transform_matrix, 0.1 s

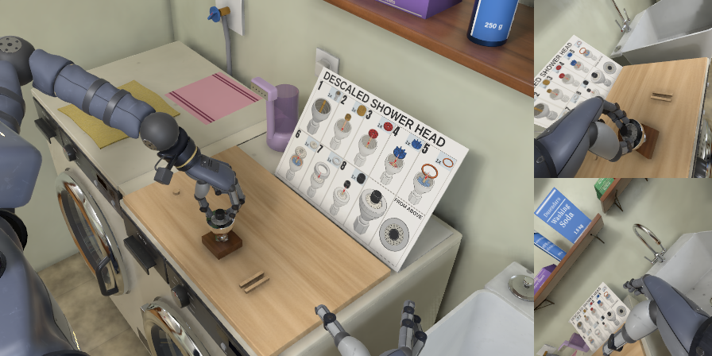R 457 -273 315, 50 86 -10, 86 -51 -7, 96, tips 15 -12 123, 21 106 124, 4 106 125, -13 107 122, -28 104 102. L 493 184 121, -1 0 -100, -82 57 1, 26, tips 15 -26 124, 24 -67 125, 6 -67 125, -10 -40 66, -22 -39 59. Camera 89 -569 930, 44 63 -64, 82 -57 0
right matrix: 0.106 0.858 0.502 0.457 0.050 -0.509 0.859 -0.273 0.993 -0.066 -0.097 0.315; gripper: 0.096; thumb: 0.015 -0.012 0.123; index: 0.021 0.106 0.124; middle: 0.004 0.106 0.125; ring: -0.013 0.107 0.122; little: -0.028 0.104 0.102
left matrix: -0.574 -0.819 -0.005 0.493 -0.819 0.574 0.001 0.184 0.002 0.005 -1.000 0.121; gripper: 0.026; thumb: 0.015 -0.026 0.124; index: 0.024 -0.067 0.125; middle: 0.006 -0.067 0.125; ring: -0.010 -0.040 0.066; little: -0.022 -0.039 0.059

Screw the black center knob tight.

right matrix: 0.106 0.858 0.502 0.457 0.050 -0.509 0.859 -0.273 0.993 -0.066 -0.097 0.316
left matrix: -0.268 -0.963 -0.006 0.494 -0.964 0.268 0.000 0.184 0.002 0.005 -1.000 0.120; middle: 0.007 -0.068 0.125; little: -0.021 -0.039 0.059
